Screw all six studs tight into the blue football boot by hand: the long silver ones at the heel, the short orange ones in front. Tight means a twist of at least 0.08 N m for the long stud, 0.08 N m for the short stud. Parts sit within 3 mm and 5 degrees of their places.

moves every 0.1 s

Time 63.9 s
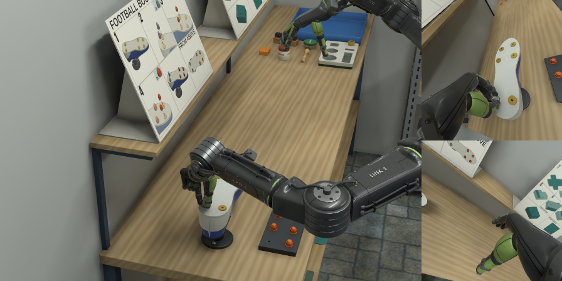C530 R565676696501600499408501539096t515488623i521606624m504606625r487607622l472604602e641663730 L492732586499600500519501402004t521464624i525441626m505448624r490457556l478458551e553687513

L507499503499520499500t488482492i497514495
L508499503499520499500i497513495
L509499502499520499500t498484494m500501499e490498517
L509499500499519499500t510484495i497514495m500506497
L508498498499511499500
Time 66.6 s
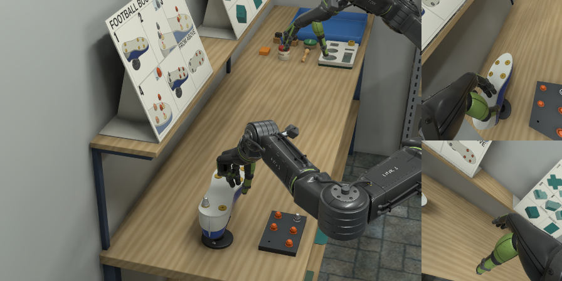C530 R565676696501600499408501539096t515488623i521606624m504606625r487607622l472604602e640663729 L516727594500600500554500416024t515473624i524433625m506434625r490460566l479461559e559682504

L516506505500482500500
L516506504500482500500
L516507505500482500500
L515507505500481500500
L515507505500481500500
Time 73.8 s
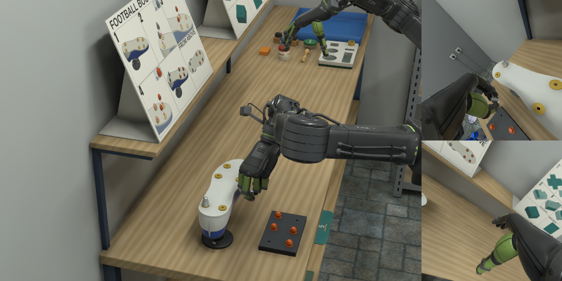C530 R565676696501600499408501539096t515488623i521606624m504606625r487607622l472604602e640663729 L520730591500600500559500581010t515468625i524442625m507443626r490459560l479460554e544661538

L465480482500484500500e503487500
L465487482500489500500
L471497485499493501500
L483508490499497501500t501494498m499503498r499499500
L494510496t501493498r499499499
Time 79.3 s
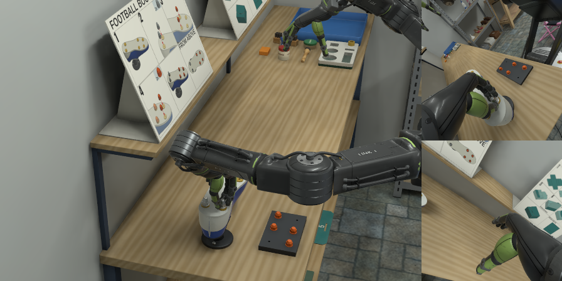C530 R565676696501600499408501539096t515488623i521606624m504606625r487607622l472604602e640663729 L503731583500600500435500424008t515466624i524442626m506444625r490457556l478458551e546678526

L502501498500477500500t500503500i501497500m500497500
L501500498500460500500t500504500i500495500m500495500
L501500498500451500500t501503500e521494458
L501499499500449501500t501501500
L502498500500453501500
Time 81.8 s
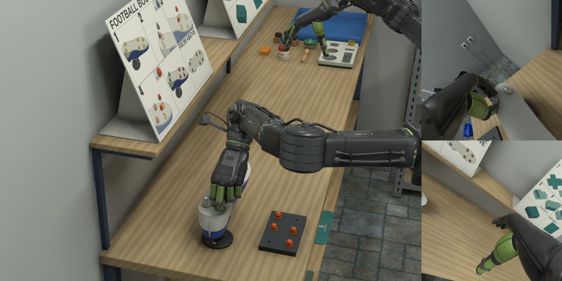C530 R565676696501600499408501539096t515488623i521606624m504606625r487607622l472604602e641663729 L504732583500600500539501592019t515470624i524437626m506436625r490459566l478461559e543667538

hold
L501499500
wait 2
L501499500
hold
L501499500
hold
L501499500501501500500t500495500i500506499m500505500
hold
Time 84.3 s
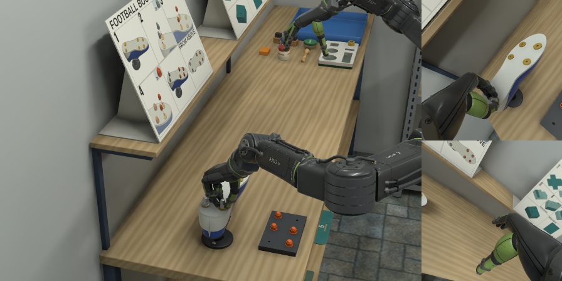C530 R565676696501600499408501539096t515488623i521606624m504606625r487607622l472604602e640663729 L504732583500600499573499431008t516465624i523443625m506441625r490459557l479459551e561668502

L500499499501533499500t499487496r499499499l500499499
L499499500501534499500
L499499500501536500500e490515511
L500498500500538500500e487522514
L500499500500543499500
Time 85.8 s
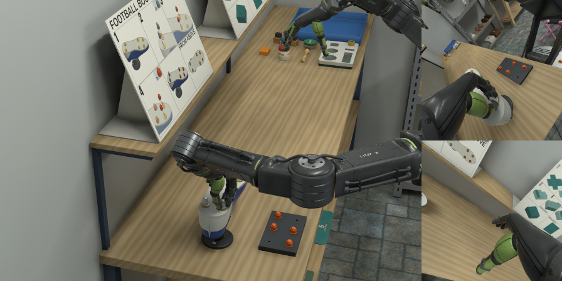C530 R565676696501600499408501539096t515488623i521606624m504606625r487607622l472604602e640663729 L503731583500600500438500422009t515466624i524442625m506441625r490457556l478458550e547678525

L501499501500459500500t500502500i500497500m500497500
L501499501500452500500t500503500i500496500m500497500e521494459
L502499500501452500500m500498500
L502498500501455500500
L501498500501459500500i500499500r500501502l500501501
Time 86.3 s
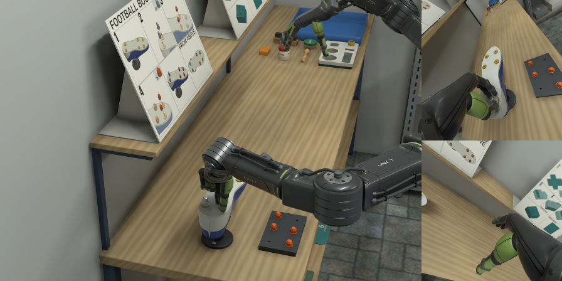C530 R565676696501600499408501539096t515488623i521606624m504606625r487607622l472604602e640663729 L504732583500600499515499401016t515469624i524438625m506438625r490457556l478458550e557676506

L501498501501461500500t500501500i500499500m500499500r500502506l501502505
L502499501501463500500i500499500r500501504l500502504
L501499501500465501500i500499500r500501503l501502506e503492497
L501499500500464500500m501499500r500501505l500501504
L501498500500462500500l501501504
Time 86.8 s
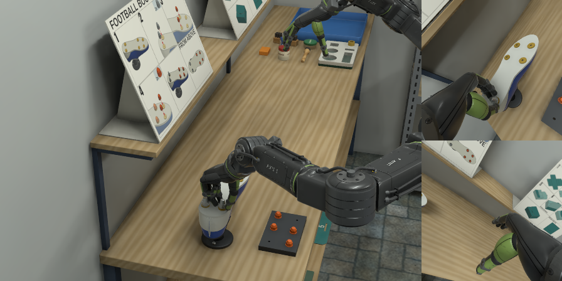C530 R565676696501600499408501539096t515488623i521606624m504606625r487607622l472604602e640663729 L504732583501600500575500434018t515470624i524437625m506437625r490459561l479461557e561672502

L500499500500459500500r500500504
L499499500500455501500m500499501r500500502
L500499501500452500500
L500499501500450500500
L500498500499450500500e477497541
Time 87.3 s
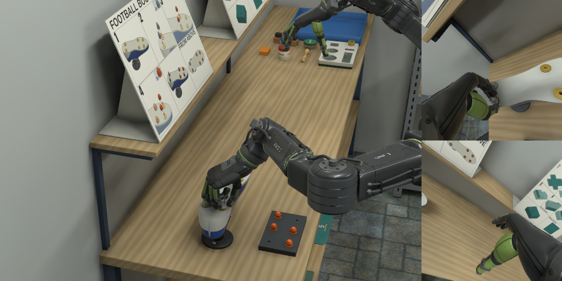C530 R565676696501600499408501539096t515488623i521606624m504606625r487607622l472604602e640663729 L504732583500600501599499513018t515470624i524437625m507436626r490460566l479461559e553672513

L501499500499451500500
L502499500499451500500
L502500500500451499500e485501542
L502500500500457499500l500500501e489490539
L502499500499475499500
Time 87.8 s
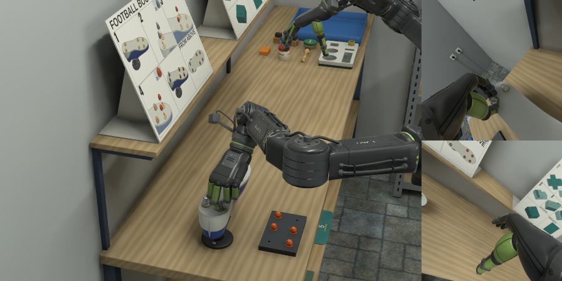C530 R565676696501600499408501539096t515488623i521606624m504606625r487607622l472604602e640663729 L504732583500600501553499585018t515470624i524437625m507436626r490460566l479461559e544671534

hold
hold
hold
L501500499500500500500
L500500500t500498500i500503500m500503500
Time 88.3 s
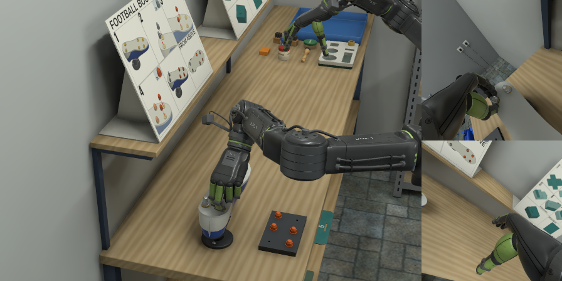C530 R565676696501600499408501539096t515488623i521606624m504606625r487607622l472604602e640663729 L504732583500600500546500589018t515470624i524437625m507436626r490460566l479461560e544670536

L500499500t500495500i500505500m500506500e500495502
L501499500500501500500i500505500e500494502
L501498500500503500500t500499500i500501500m500502499e501493499
L501499499500504500500t500496499i499502499m499503498r500500499l500499499e501494499
L501499499500512500500t501492497i499504498m499505497r500500497l501500497e503494491
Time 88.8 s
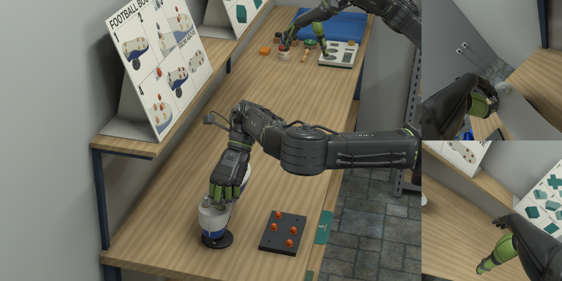C530 R565676696501600499408501539096t515488623i521606624m504606625r487607622l472604602e640663729 L504732583500600500549500587011t515467624i524441625m507440626r490460566l479461560e544667536

L501499500500525500500t501490496
L501499500500537500500t500492497r500500497l501500497
L501499499501545500500t499492498m500505498r500500497l501500497
L500498499501549500500
L500498499500550500500r500500497l500500498
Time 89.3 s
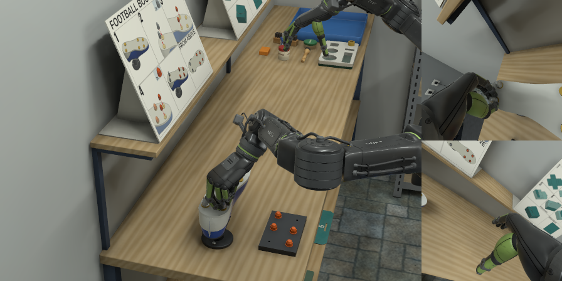C530 R565676696500600499408501539096t515488623i521606624m504606625r487607622l472604602e640663729 L504732583501600500594499534009t516466624i523442625m506441625r490460561l479461555e550667519

L500498499500551500500t499489497i499504499r500499497l500500498
L501499499501551500500t499488496m500505498l500500498e522504465
L500499499501546501500t499487495m500506498r500499498l500499498
L500499499501540500500i499505498r500499498
L500499499500537499500l500499499
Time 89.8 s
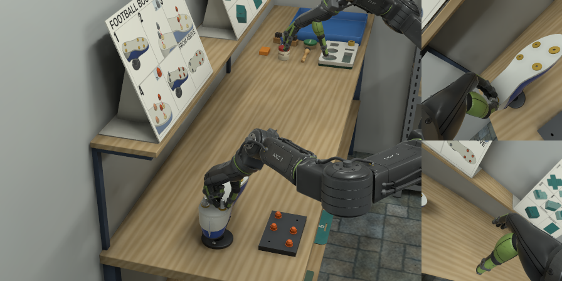C530 R565676696501600499408501539096t515488623i521606624m504606625r487607622l472604602e640663729 L504732583500600499585499448008t516465624i523443625m506441625r490459558l479460552e560669503

L500499499501535500500t499487496l500499499
L500499499501534500500r499499499
L500499499501534500500
L499499500500536499500e492516508
L499499500500539499500
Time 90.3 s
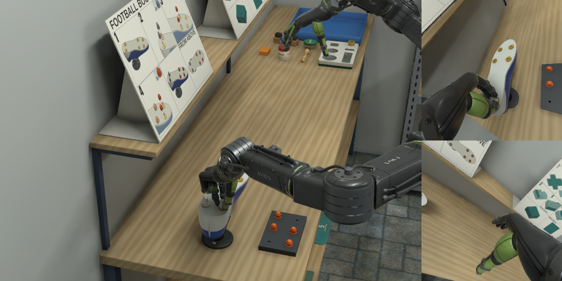C530 R565676696500600499408501539096t515488623i521606624m504606625r487607622l472604602e640663729 L504732583500600499535500406008t516465624i523443624m506442625r490458556l478459551e559673503

L499499500500543499500
L500499500500547499500t497487495r500499499l500499499
L500499500500550499500
L500499500500551499500
L500499501500541499500
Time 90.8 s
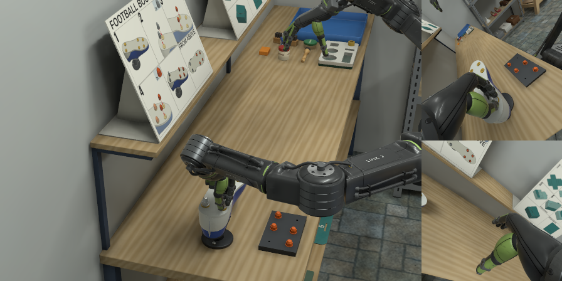C530 R565676696501600499408501539096t515488623i521606624m504606625r487607622l472604602e640663729 L503732583499600500449500414008t516465624i523442625m506441625r490457556l478458551e549679520

L501499501500521499500
L501499501500506499500
hold
hold
L501499501499498499500t498493498i500503499m500503499
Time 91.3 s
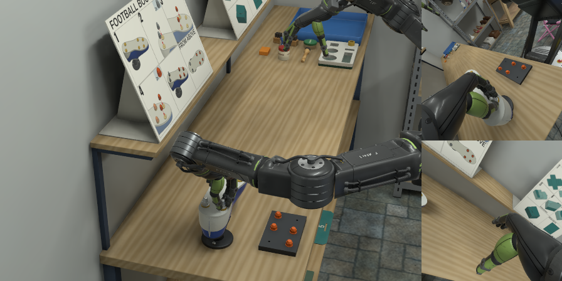C530 R565676696501600499408501539096t515488623i521606624m504606625r487607622l472604602e640663729 L503732583500600501434500425008t516465624i523442625m506441625r490457556l478458551e546679526

L501499501499492499500t500499500i500501500m500501500
L501499501499474500500t500502500i500498500m500498500
L501499501500456500500t500503500i500497500m500497500e519496459
L501499500501448500500
L501499500501448500500
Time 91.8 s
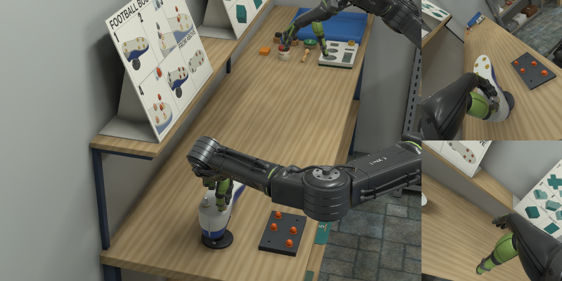C530 R565676696501600499408501539096t515488623i521606624m504606625r487607622l472604602e640663729 L503732583500600499485499401014t516468624i524439625m506439625r490457556l478458551e553678512

L502498500501454500500i499500500
Re500500500 L502498501501460500500e514490481
L501498501501462500500
L501499501500463500500m500499500r500500501l500500501
L502499501500464500500
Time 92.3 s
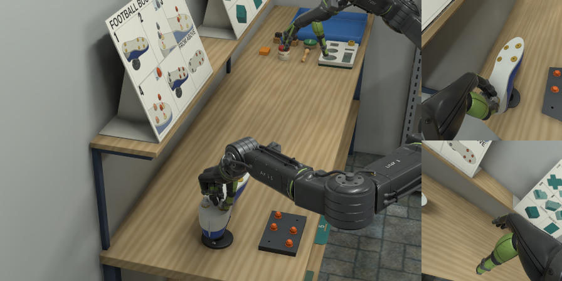C530 R565676696501600499408501539096t515488623i521606624m504606625r487607622l472604602e641663729 L504732583500600500558500419015t516468624i523439625m506438625r490457556l478458551e561674502

L501499500500463500500i501499500r500501502
L501498500500460500500t499501500l501503503
L500499500500458501500i501498500r500502506l501502503
L499499500500454501500m500498500l501502503
L499499500500450500500m500499500l501501503
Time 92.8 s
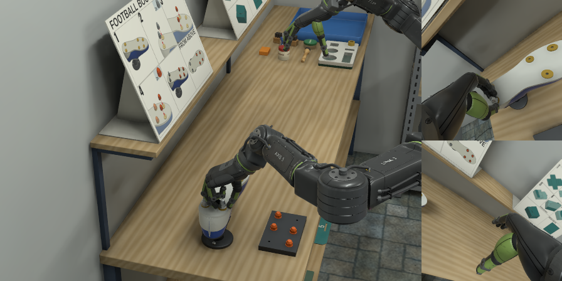C530 R565676696501600499408501539096t515488623i521606624m504606625r487607622l472604602e640663729 L504732583500600500598500482017t515469624i524437625m506437625r490459561l478460554e557674507

L500499501500447500500r500500504l501501503
L501499501500446500500r500500502e476499545
L502499500499446500500r500500502l500500502
L502499500499445499500r500500501e482499548
L502500500499458499500l500500501e488493538
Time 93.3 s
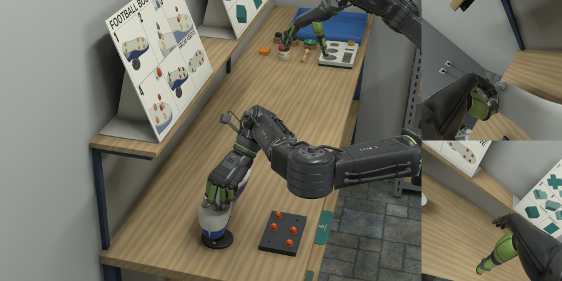C530 R565676696501600499408501539096t515488623i521606624m504606625r487607622l472604602e640663729 L503732583500600501567499574018t515470624i524437625m506437625r490460565l479461558e545674529

L501498500499480499500r500500501l500500501
hold
L502499499l500499501
L502500499500500500500
hold
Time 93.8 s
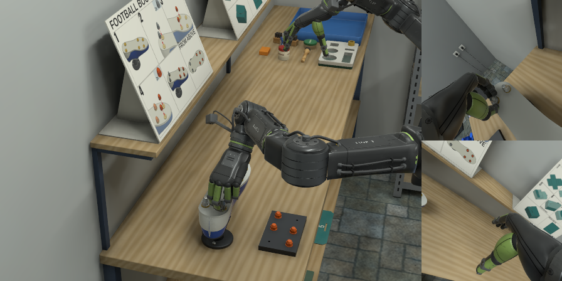C530 R565676696500600499408501539096t515488623i521606624m504606625r487607622l472604602e641663729 L504732583500600500553500585018t515470624i524437625m506437625r490459566l478461559e544672533

hold
Lt500496500i500503500m500504500
L501499500500501500500e500495501
L501499500500503500500i500503500m500504500e500491502
L500498500500506500500t500499500m500501500e501493498
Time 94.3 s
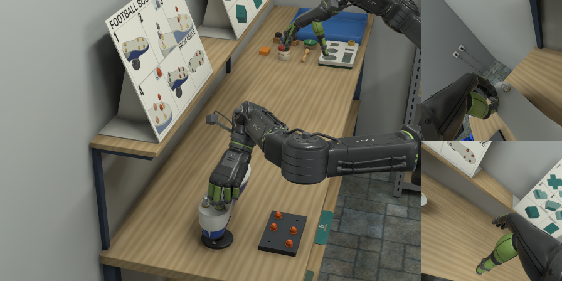C530 R565676696501600499408501539096t515488623i521606624m504606625r487607622l472604602e641663729 L504732583500600500555500584012t515467624i524440625m506439625r490459566l478461559e544670534

L501499499500516500500t500496499m500502499
L500499499500528500500t501491497i499502499m500504498r500500497l501500498
L501499499500539500500t500494498m500503499
L501498499500546500500t500494498r500500497l501499497
L500498498501549500500t499493498m500503499r500500497
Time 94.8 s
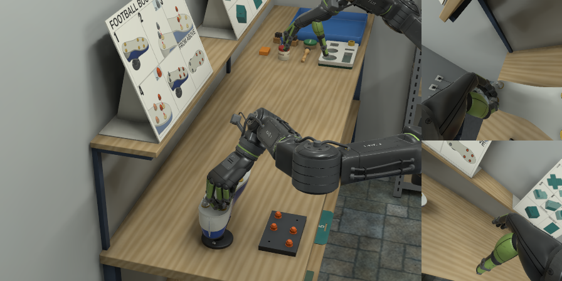C530 R565676696501600499408501539096t515488623i521606624m504606625r487607622l472604602e641663729 L504732583501600499592500540010t516466624i523441624m506440625r490460563l479460557e549670520

L500499498501550500500t499491497i500502499m500504498l501500498
L500499499500550500500t499489496r500500497l500500498e522503464
L500499499500549500500t499488496i500503499m500504498r500500497l500500498
L500498499501544500500l500500498
L500498499501539500500m500505498r500499497l500499498
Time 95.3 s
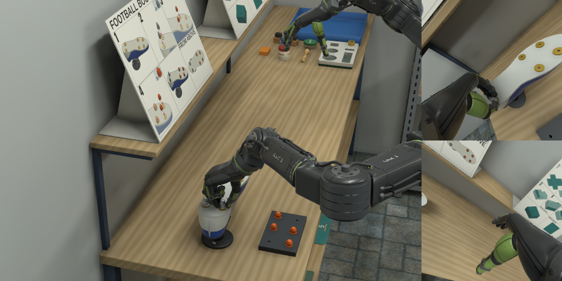C530 R565676696501600499408501539096t515488623i521606624m504606625r487607622l472604602e641663729 L504732583501600499588499452009t516465624i524442624m506441624r490460559l479460554e559672503

L499499499501537500500l500499498
L499499499501536500500l500499498
L499498499501535500500e497500504
L499498500501536500500r500499499l500499499e493506508
Re499502500 L499498500501539500500e489519513
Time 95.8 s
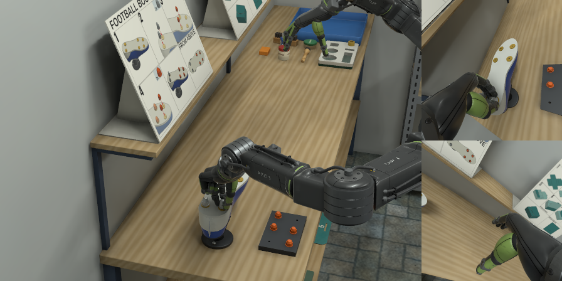C530 R565676696501600499408501539096t515488623i521606624m504606625r487607622l472604602e640663729 L504732583500600499538499407009t517465624i524442624m507441624r490459557l478459551e559673503

L499499500501542500500
L499499500500545499500t497488496r499499499
L500499501500548499500
L500499501500550499500
L500499501500546499500
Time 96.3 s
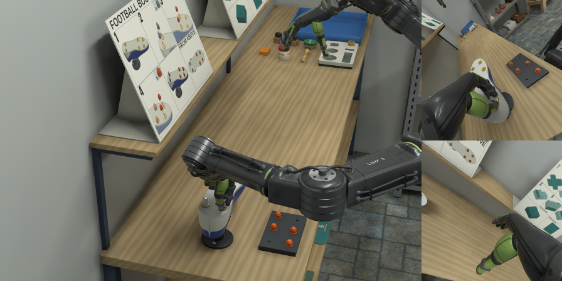C530 R565676696501600499408501539096t515488623i521606624m504606625r487607622l472604602e640663729 L503732582500600500454500411009t517465624i524441624m507440624r490457556l478458551e549680519

L501499501500527499500
L501499501500509500500
hold
Lt496489496i499504499
Lt497493497i499503499m500504499
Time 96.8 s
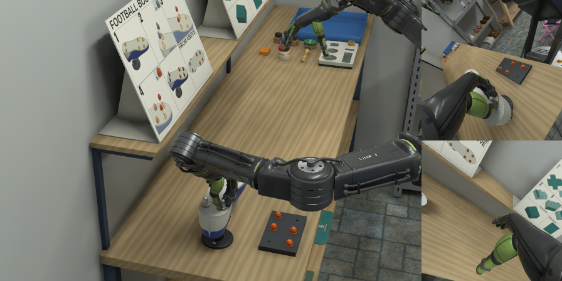C530 R565676696501600499408501539096t515488623i521606624m504606625r487607622l472604602e640663729 L503732582500600500434500425009t516465623i524441624m507440624r489457556l478458551e546681526

L501499502500498500500t499498500i500501500m500501500
L501499502500491500500t501501500i500498500m500499500
L501499501500474500500t501501500m500498500
L501499500500458500500i500498500e518497461
L502499499500452500500
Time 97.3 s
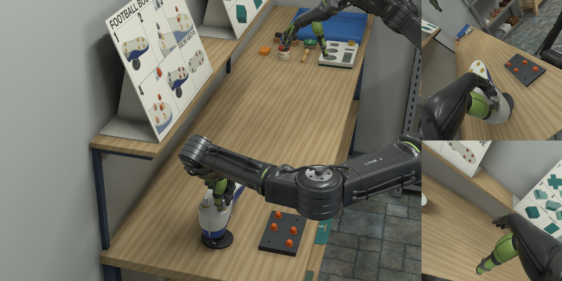C530 R565676696501600499408501539096t515488623i521606624m504606625r487607622l472604602e640663729 L503732583500600499465499406013t517467624i524439624m507439624r489457556l478458551e551680516

L502498500501452500500
L502498500501455500500
L501498501501459501500t500499500
L501499501500461501500i500501500e510491486
L502498501500462500500
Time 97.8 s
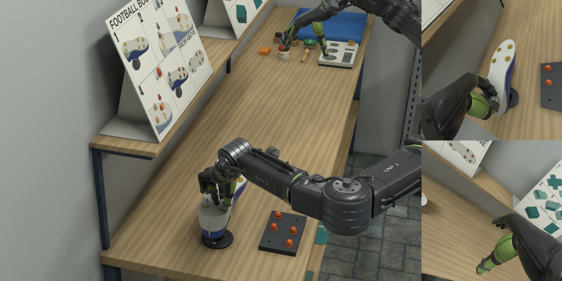C530 R565676696501600499408501539096t515488623i521606624m504606625r487607622l472604602e640663729 L503732583500600499545500411014t517468624i524439624m507439624r489457556l478458551e560677502

L502498501501463500500t500498499
L501499500501462500500
L500499500500460500500
L500498501500457500500
L500499501500453500500
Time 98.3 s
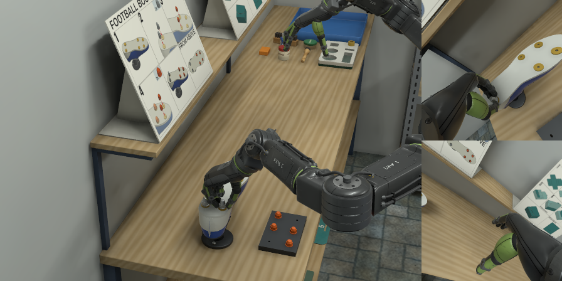C530 R565676696501600499408501539096t515488623i521606624m504606625r487607622l472604602e640663729 L504732583501600500593499464013t516467623i524440624m507439624r489457556l478458551e559676504

L500499501500450500500
L500499500499450500500
L500499500499450500500e477500541
L501499500499450500500
L501499500499450500500t501498500e482499544
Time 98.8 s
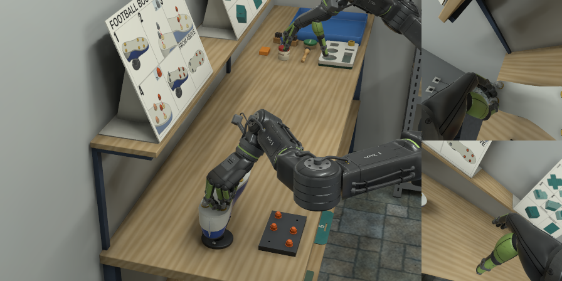C530 R565676696501600499408501539096t515488623i521606624m504606625r487607622l472604602e640664729 L504732583500600501584500554013t516468623i524440624m507439624r489457556l478458551e548677522

Re500499500 L501500500499450499500e485487544
L501499499499462499500e490483536
L501498499499482500500
Lt499500500
L502499499500499499500t500501500
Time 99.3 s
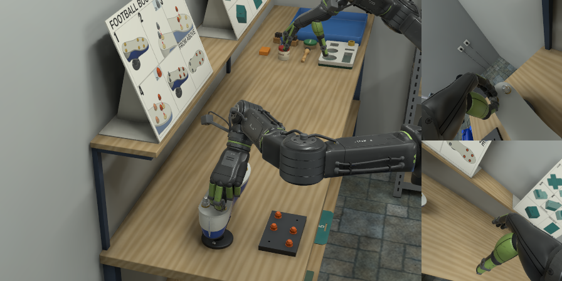C530 R565676696501600499408501539096t515488623i521606624m504606625r487607622l472604602e640663729 L503732583500600500545500589012t517466624i524440624m507438624r489457556l478458551e543673536

hold
hold
L500499499500501500500t498498501i500502501m500503501r501502510l501503509e500496501
L501499499500502500500e500494501
L501499499500503500500m500504501e500493501
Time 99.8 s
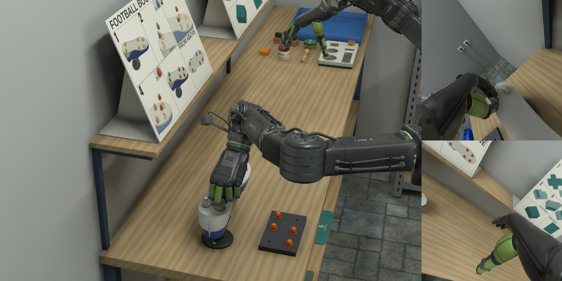C530 R565676696501600499408501539096t515488623i521606624m504606625r487607622l472604602e640663729 L503732583500600500546500589011t516466625i524441625m507439625r490459563l479461557e543671536

L501499499500505500500t500497499i499500500m499501499l500500502e501493498
L501499499500516500500t501491496i499502498m499503497r500500498l500500498e503494490
L501499499500529500500t501489496m499504497l501500497
L501499499501540500500i499503498r499500497
L501498498501547500500t499490496i499503499r499500497l501499497
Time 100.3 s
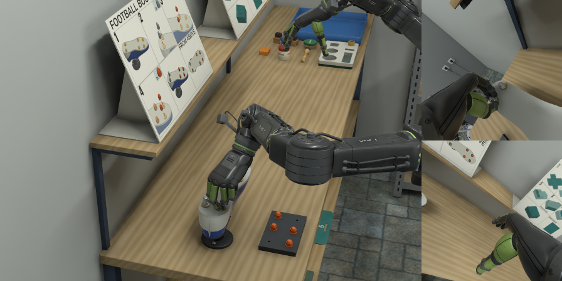C530 R565676696501600499408501539096t515488623i521606624m504606625r487607622l472604602e640663729 L504732583501600500578499563008t517464624i523442624m506441624r490459563l479461557e546669527

L500498498500550501500t499489496i499504499m500505498
L500498499500551501500r500500497l500500498
L500498499500551500500t498489496i500504499r500499497l500500498
L500499499501551500500l500500498
L500499498501546500500m500504499r500499497l500499498e517501477
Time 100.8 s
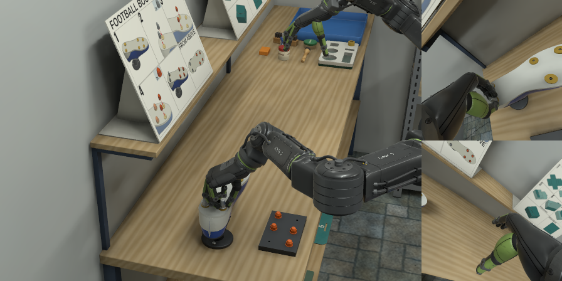C530 R565676696501600499408501539096t515488623i521606624m504606625r487607622l472604602e640663729 L504732583501600499596499473008t517465623i523443624m506441624r490459559l479460554e557671506

L500499498501541500500
L500499499500538500500
L499499499501535500500t497489496r500499498l500499498
L499499499501534500500
L499498499501535500500
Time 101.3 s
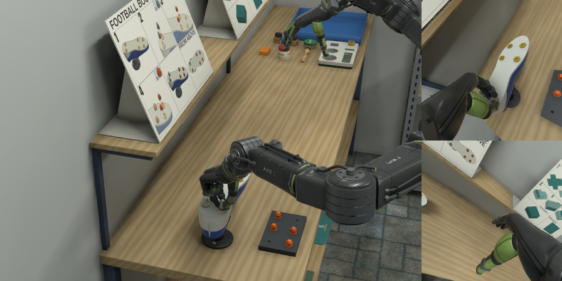C530 R565676696501600499408501539096t515488623i521606624m504606625r487607622l472604602e640663729 L504732583500600500555499417008t517465623i523443624m506441624r490458556l478459551e561672502

L499498499500537500500e491515510
Re497503499 L499499500500539500500e488521516
L499499500501543500500
L499499500501548499500
L499499500500551499500
